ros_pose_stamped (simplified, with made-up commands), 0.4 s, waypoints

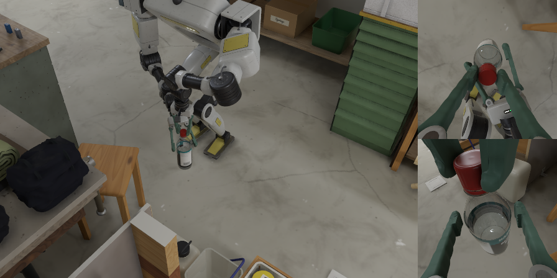R 457 203 440, 51 71 -49, 81 -58 1, 98. L 455 200 543, 0 0 -100, 32 -95 0, 33. Camera 1532 1168 1923, -57 -43 -70, -60 80 0
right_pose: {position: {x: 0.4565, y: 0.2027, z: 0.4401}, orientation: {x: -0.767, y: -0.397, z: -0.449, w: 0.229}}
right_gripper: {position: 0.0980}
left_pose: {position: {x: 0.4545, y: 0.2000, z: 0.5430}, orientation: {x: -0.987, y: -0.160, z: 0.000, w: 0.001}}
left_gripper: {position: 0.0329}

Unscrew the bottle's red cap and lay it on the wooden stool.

right_pose: {position: {x: 0.4568, y: 0.2028, z: 0.4403}, orientation: {x: -0.768, y: -0.398, z: -0.448, w: 0.228}}
right_gripper: {position: 0.0640}
left_pose: {position: {x: 0.4545, y: 0.1998, z: 0.5445}, orientation: {x: -0.987, y: -0.160, z: 0.000, w: 0.001}}
left_gripper: {position: 0.0009}
